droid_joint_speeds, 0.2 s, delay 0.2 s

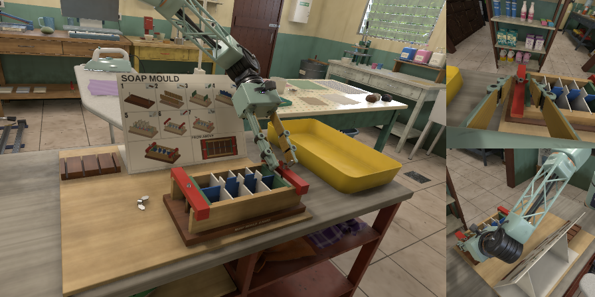R joints 0 67 57 -60 71 118, 1065 -276 131, 1 -82 -58, -100 -1 0, 54. Torso joints 155. Camera 562 -785 484, 46 77 -45, 88 -46 13

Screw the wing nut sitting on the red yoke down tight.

[0.00, -0.11, -0.05, 0.04, 0.09, -0.15, 0.79, 0.000]
